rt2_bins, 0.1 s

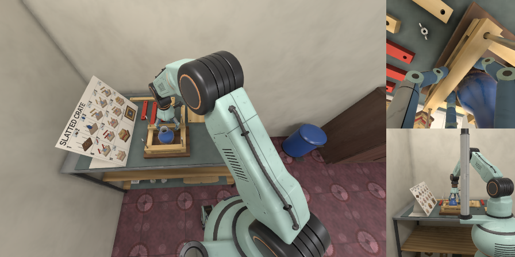R 484 323 94, -3 1 -100, -100 -1 3, 57, tips 0 -13 146, 41 26 147, -41 25 147. Base. Camera 38 207 737, 54 -3 -84, -5 -100 0

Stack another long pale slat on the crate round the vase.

0 128 128 128 128 128 128 181 128 128 128 128 128 128 128 128 128 128 128 128
